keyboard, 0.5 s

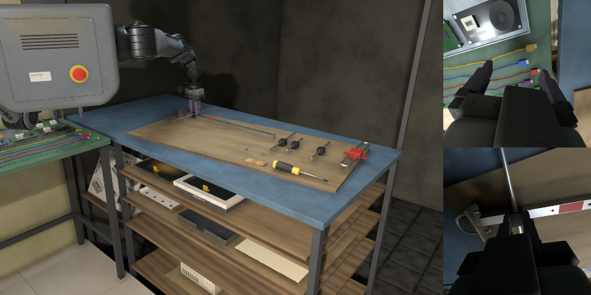R -139 519 1770, 0 100 0, 77 -1 -64, 25. L -698 477 1555, 0 100 0, 93 0 37, 94. Base. Camera 568, 0 38 93, 100 0 0

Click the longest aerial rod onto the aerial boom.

R> d1 r7 x24
